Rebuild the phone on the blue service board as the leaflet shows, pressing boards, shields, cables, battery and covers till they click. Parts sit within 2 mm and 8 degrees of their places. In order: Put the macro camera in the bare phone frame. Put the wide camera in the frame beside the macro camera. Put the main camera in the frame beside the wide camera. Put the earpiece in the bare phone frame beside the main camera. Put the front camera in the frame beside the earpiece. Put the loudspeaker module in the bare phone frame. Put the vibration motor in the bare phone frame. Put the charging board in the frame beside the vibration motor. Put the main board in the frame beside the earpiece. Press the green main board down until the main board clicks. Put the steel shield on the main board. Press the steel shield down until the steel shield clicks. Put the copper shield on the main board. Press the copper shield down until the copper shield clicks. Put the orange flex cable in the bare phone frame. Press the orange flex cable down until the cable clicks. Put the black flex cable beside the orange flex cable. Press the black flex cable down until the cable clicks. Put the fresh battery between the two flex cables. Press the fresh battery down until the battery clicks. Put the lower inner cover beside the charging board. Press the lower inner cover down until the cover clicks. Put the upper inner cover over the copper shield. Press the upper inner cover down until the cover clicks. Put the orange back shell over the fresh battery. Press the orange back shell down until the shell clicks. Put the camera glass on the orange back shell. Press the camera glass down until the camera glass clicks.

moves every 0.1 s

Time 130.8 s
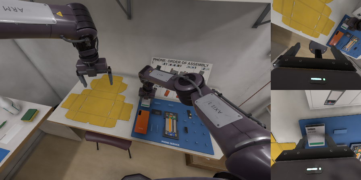C548 R520670376500600500598500479063e547568313 L456593344500600500599500514110e420503278

R501494497
R502490495
R506487490
R513487482
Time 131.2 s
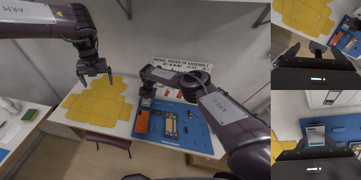C548 R521667374500600500598500479063e553564314 L456593344500600500599500514110e420503278

R523489471
R531493461
R536495455
R538498451
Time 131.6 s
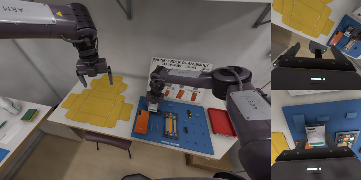C548 R533664359500600501598500479063e579559311 L456593344500600500599500514110e420503278

R539499450
R538500451
R535502454
R531504458
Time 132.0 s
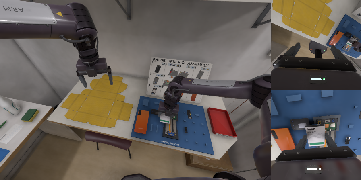C548 R550664339500600501598500479063e601558299 L456593344500600500599500514110e419503278

R523508469
R514510480
R506507490
hold
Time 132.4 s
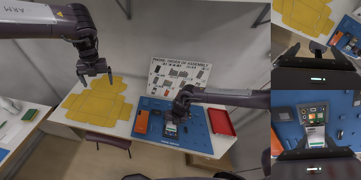C548 R557668329500600500598500479063e608558293 L455593345500600500599500514110e419503279

hold
hold
hold
hold
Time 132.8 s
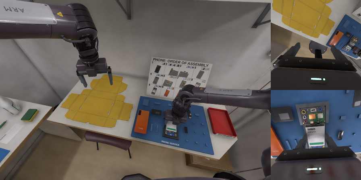C548 R558668329500600500598500479063e609558293 L456593344500600500599500514110e420503278

hold
R498499500
hold
hold
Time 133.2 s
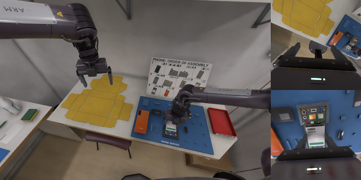C548 R557668330500600500598500479063e608558293 L456593344500600500599500514110e419503278

hold
hold
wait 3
R499500500
R499502500
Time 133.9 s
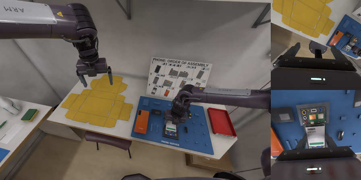C548 R557668330500600500598500479063e608559293 L456593344500600500599500514110e419503278

R499502499
R499501498500500500505
hold
hold
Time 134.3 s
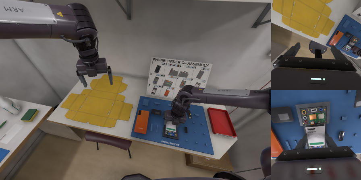C548 R557669330500600500598500479065e608559293 L456593344500600500599500514110e419503278

R499499499
hold
R499497499
R499494499500500500469
hold
